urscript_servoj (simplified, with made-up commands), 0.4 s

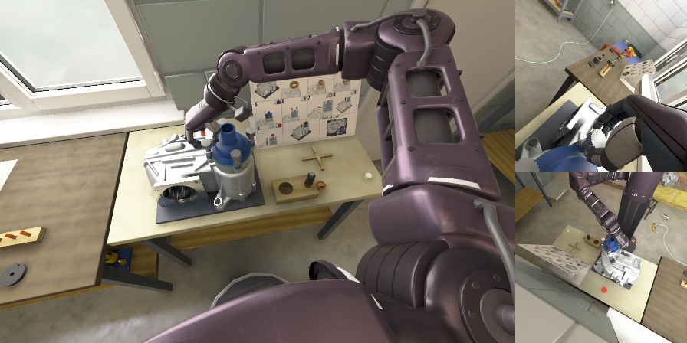R joints 102 37 -110 100 116 -43 -31, 481 -23 962, 0 0 -100, 15 99 0, 21, tips 15 22 104, 19 56 104, 5 55 105, -8 34 55, -18 33 50. Torso joints 641. Base. Head -20 57. Camera 117 -27 1349, 52 -19 -84, -34 -94 0
servoj([1.7858, 0.6457, -1.9162, 1.7500, 2.0239, -0.7455, -0.5369])
rq_move(189)
set_thumb([0.015, 0.022, 0.104])
set_index([0.019, 0.056, 0.104])
set_middle([0.005, 0.055, 0.105])
set_ring([-0.008, 0.034, 0.055])
set_little([-0.018, 0.033, 0.050])
set_torso([0.641])
set_base([0.000, 0.000, 0.0000])
set_head([-0.3511, 0.9872])

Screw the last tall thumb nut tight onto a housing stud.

servoj([1.8304, 0.6465, -1.9749, 1.7988, 1.9358, -0.6687, -0.3496])
rq_move(247)
set_thumb([0.016, 0.051, 0.093])
set_index([0.018, 0.042, 0.100])
set_middle([0.005, 0.043, 0.099])
set_ring([-0.008, 0.034, 0.053])
set_little([-0.018, 0.033, 0.048])
